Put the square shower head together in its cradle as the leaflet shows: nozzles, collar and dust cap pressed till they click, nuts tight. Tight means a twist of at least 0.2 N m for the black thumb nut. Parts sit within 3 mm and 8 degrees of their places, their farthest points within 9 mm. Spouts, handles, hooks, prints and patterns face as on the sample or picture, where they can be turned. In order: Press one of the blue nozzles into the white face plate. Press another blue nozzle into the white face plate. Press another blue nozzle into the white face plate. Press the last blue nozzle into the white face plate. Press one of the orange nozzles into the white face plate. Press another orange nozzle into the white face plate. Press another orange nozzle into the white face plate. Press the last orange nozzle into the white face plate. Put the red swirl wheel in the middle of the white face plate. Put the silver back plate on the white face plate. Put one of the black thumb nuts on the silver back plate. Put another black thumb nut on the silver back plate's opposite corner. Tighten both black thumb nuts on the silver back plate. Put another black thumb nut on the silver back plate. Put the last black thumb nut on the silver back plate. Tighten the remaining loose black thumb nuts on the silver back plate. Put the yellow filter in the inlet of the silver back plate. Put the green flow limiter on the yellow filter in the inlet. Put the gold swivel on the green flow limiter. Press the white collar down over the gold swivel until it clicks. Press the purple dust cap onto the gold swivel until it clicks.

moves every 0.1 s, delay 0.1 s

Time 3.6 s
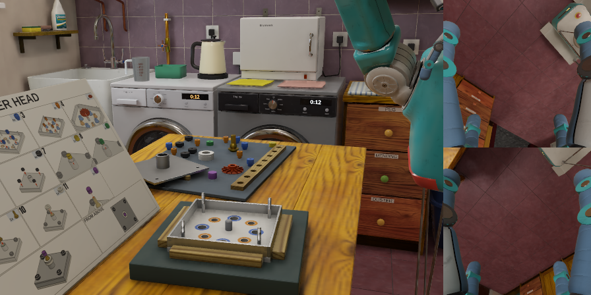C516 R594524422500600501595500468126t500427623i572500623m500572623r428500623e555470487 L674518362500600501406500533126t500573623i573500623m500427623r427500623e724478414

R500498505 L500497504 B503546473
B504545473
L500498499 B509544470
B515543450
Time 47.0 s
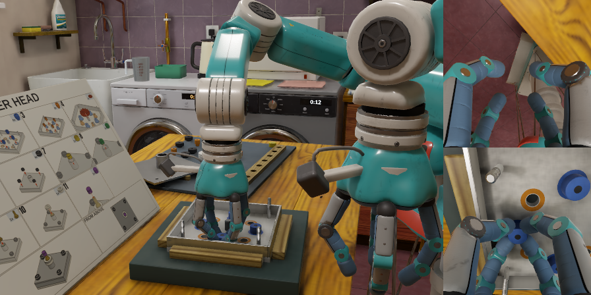C516 R498586418499600499585501553012t500488621i513500621m500513621r488500621e514509486 L536561352500600500404500528038t500525623i525500623m500474623r475500623e594490312

hold
R501511501t500516491i477500486m500477486r522500486
R500504501t500506497i491500496m500491496r508500496
R500498500t500499500i501500500m500501500r499500500
R500497500t500498500i502500500m500502500r499500500
Rt500497500i503500500m500502500r498500500
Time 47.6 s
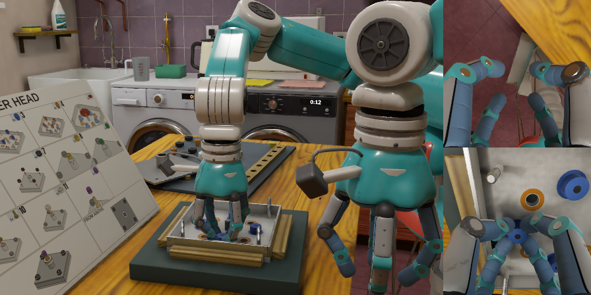C516 R498586418500600500585500553014t500487622i514500622m500515622r486500621e514509486 L536561352500600500404500528038t500525623i525500623m500474623r475500623e594490312

hold
Rm500501500
R501497500
R501489500
R501480501t500499500
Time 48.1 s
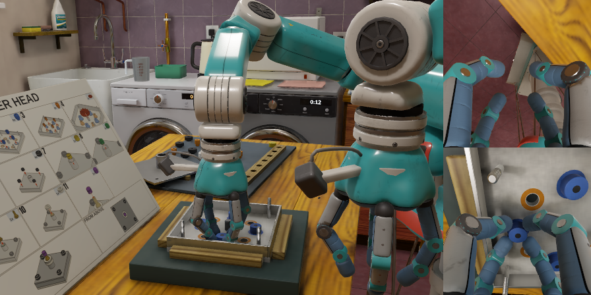C516 R498585418500600500585500553020t500484622i517500622m500517622r484500621e514508486 L535561352500600500404500528038t500525623i525500623m500474623r475500623e594490312

R502469508t500497501i502500501m500502501r498500501
R503464518501498500500t500496501i503500501r496500501
R504473533501495500500i503500501m500503501e503478532
R505486546500492500500r497500501
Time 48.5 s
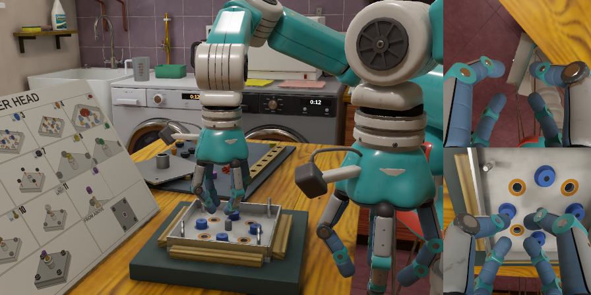C516 R498573423500600500584500554024t500481623i518500622m500519622r482500622e515502491 L536561352500600500404500528038t500525623i525500623m500474623r475500623e594490312

R506495553500491500500i502500501
R506498554500491500500t500499500
R506500553500491500500
R506500552500491500500r499500500
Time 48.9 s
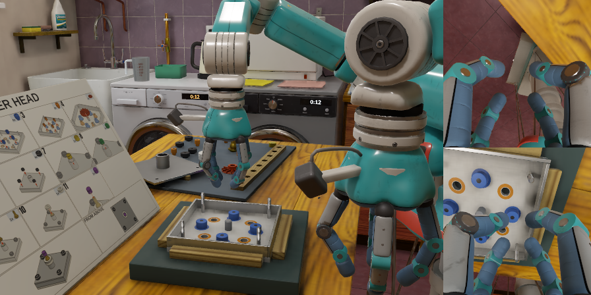C516 R500571446499600500576501565027t500480623i520500623m500520623r480500623e515496512 L535561352500600500404500528038t500525623i525500623m500474623r475500623e594490312

R506500553501491499500
R506500553501491499500e515500548
R506500553501491500500e519500548
R506499552500491500500
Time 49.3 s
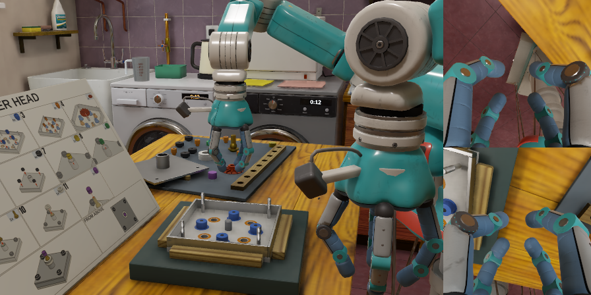C516 R502571469500600500567500574027t500479623i520500623m500520623r479500623e520497534 L535561352500600500404500528038t500525623i525500623m500474623r475500623e594490312

R506500552500491500500
R505500553501491500500
R506499553501492500500
R506499552500492500500
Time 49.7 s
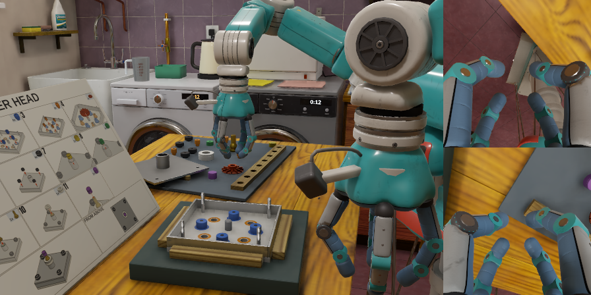C516 R504571492500600500556500583027t500479623i520500623m500520623r479500623e531500555 L535561352500600500404500528038t500525623i525500623m500474623r475500623e594490312

R506500552500491500500
R505500553501491500500
R506499552501491500500
R506499552500491500500
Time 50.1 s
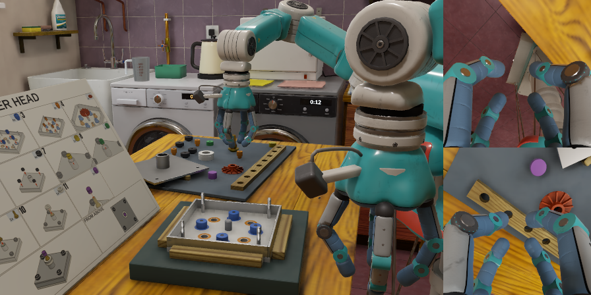C516 R507572514500600500545500589027t500479623i520500623m500520623r479500623e547506572 L536561352500600500404500528038t500525623i525500623m500474623r475500623e594490312

R505499552500491500500
R505500553501491500500
R505500552501491500500
R505502551500491500500
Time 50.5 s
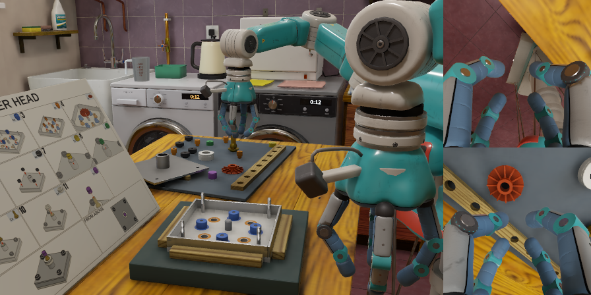C516 R509572537500600500533500594027t500479623i520500623m500520623r479500623e564512581 L536561352500600500404500528038t500525623i525500623m500474623r475500623e594490312

R505512543500493500500e525512507
R504522533500494500500
R501524519
R500520508
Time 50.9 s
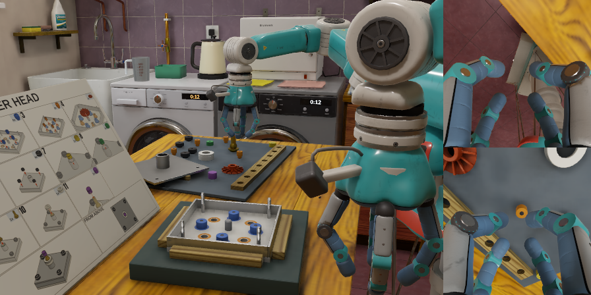C516 R510579554500600499523501597027t500479623i520500623m500520623r479500623e576516585 L536561352500600500404500528038t500525623i525500623m500474623r475500623e594490312

R500511501
hold
hold
hold
R500506499
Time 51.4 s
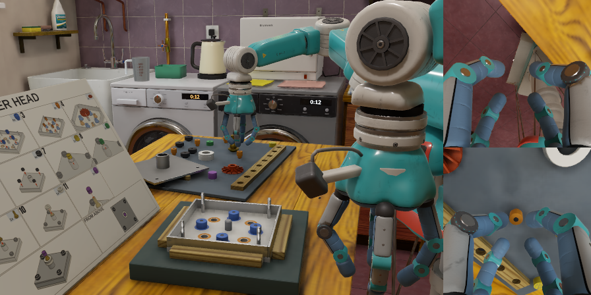C516 R510583555500600500523500597027t500479623i520500623m500520623r479500623e576516585 L536561352500600500404500528038t500525623i525500623m500474623r475500623e594490312

R500512498t500504500i495500500m500496500r504500500
R500514498
R500513499t500504500i494500500m500496500r505500500
R500508500t500504500i494500499m500495500r505500500
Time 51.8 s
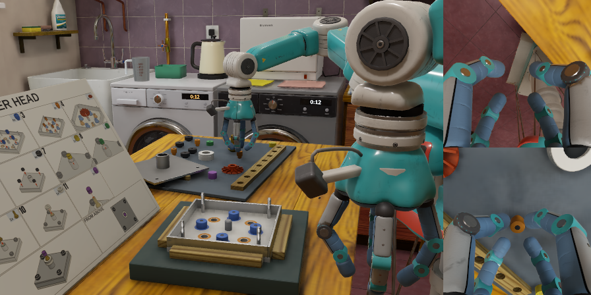C516 R510588555500600500523500597023t500482623i518500624m500518623r481500623e575516585 L536561352500600500404500528038t500525623i525500623m500474623r475500623e594490312

Rt500504500i495500500r505500500
Rt500504500m500496500r505500500
R501498500t500505498i491500496m500492496r508500496
Rt500512493i480500487m500481488r519500488
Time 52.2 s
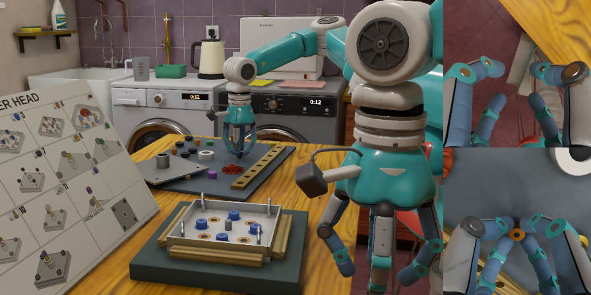C516 R510590555500600500523500597014t500486623i513500624m500514623r486500623e574516585 L536561352500600500404500528038t500525623i525500623m500474623r475500623e594490312

R501497500t500520486i470500476m500471478r529500477
R501490500t500520486i470500476m500471478r530500477
R501479500
R500465496
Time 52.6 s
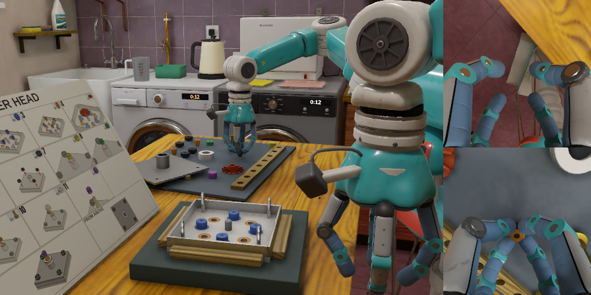C516 R510588555500600500523500597009t500489621i511500622m500512621r488500622e575516585 L536561352500600500404500528038t500525623i525500623m500474623r475500623e594490312

R500457490
R501463475
R501475459501500499500
R501487449
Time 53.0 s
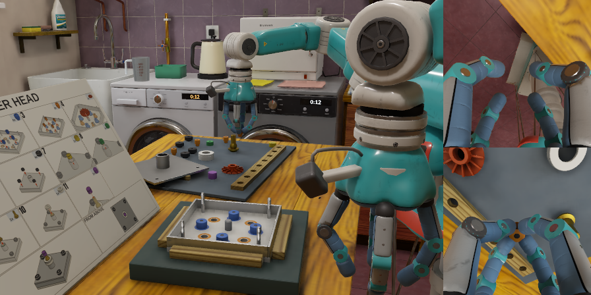C516 R510573549499600499523501597009t500489621i511500622m500512621r488500622e574515584 L536561352500600500404500528038t500525623i525500623m500474623r475500623e594490312

R500495446
R500498445
R501499444e460483480
R501499445e460481475
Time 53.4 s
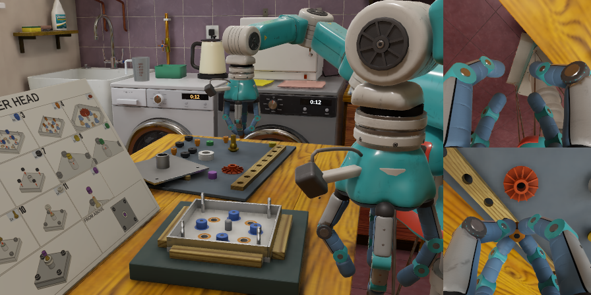C516 R510570526500600501523499597009t500489621i511500622m500512621r488500622e559510579 L536561352500600500404500528038t500525623i525500623m500474623r475500623e594490312

R500498445e459481470
R500499445e458483465
R500499445
R501499445
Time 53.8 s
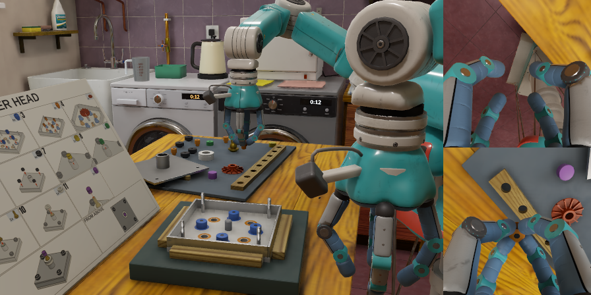C516 R510570502500600501523499597009t500489621i511500622m500512621r488500622e541502566 L536561352500600500404500528038t500525623i525500623m500474623r475500623e594490312

R501498445
R500498445e470489451
R500499445e474490449
R500499446e478493448
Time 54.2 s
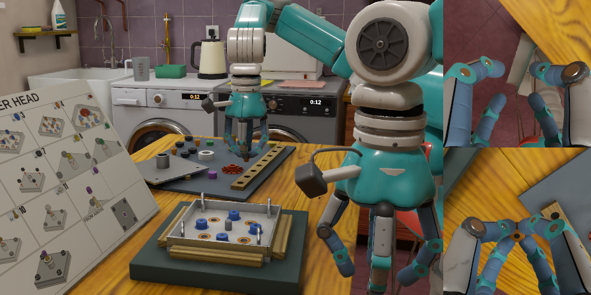C516 R510570478501600500523499597009t500489621i511500622m500512621r488500622e526497546 L536561352500600500404500528038t500525623i525500623m500474623r475500623e594490312

R501498446
R501498445
R500499446
R500506449
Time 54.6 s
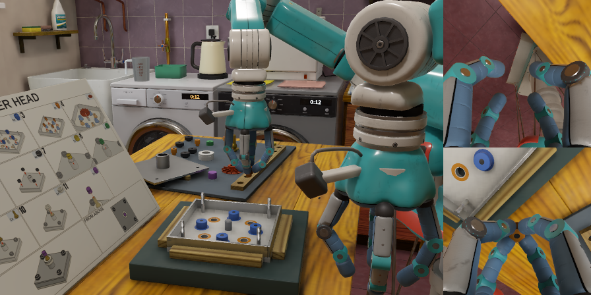C516 R511570454501600500523499597009t500489621i511500622m500512621r488500622e518495523 L536561352500600500404500528038t500525623i525500623m500474623r475500623e594490312

R500513457
R501518473
R501518490
R500512499
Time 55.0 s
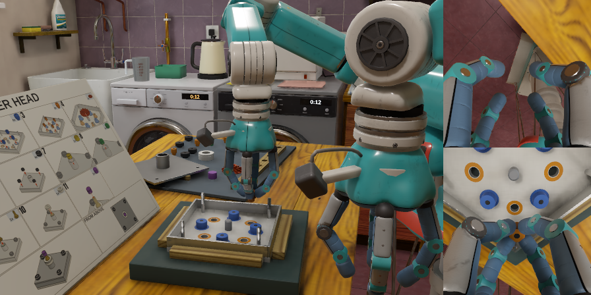C516 R511575436501600501523499597009t500489621i511500622m500512621r488500622e514499505 L535561352500600500404500528038t500525623i525500623m500474623r475500623e594490312

R500503501
hold
hold
R501504501e500500498
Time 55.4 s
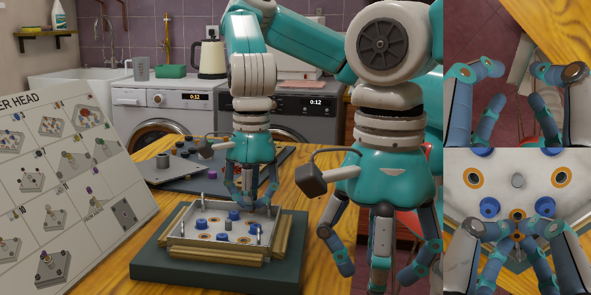C516 R511579435500600500523500597009t500489621i511500622m500512621r488500622e514501504 L536561352500600500404500528038t500525623i525500623m500474623r475500623e594490312

R500510501e499502497
R501512500
R501512500
R501511501
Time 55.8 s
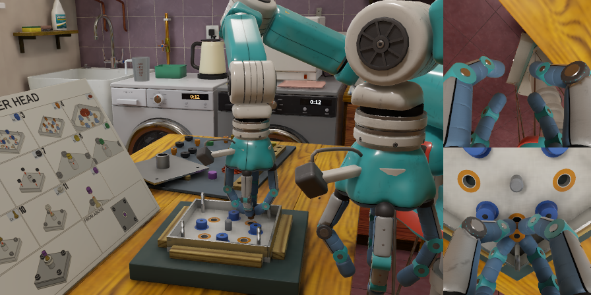C516 R510582435500600500523500597009t500489621i511500622m500512621r488500622e513501503 L536561352500600500404500528038t500525623i525500623m500474623r475500623e594490312

R501511501
R501514502
R501515502
R501512502
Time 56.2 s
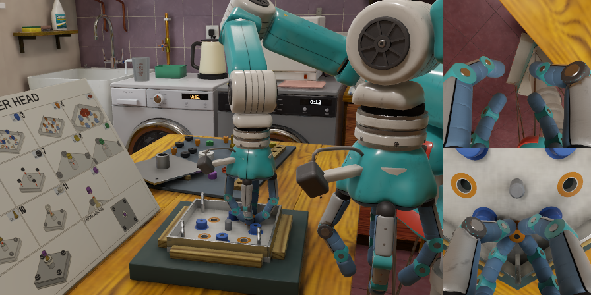C516 R510586436500600500523500597009t500489621i510500622m500512621r488500621e512503503 L536561352500600500404500528038t500525623i525500623m500474623r475500623e594490312

hold
hold
R501504501t500510495i483500491m500484491r516500491
R501497500t500500501i499500500m500499500r501500500
R501497500t500499500i501500500m500501500r499500500
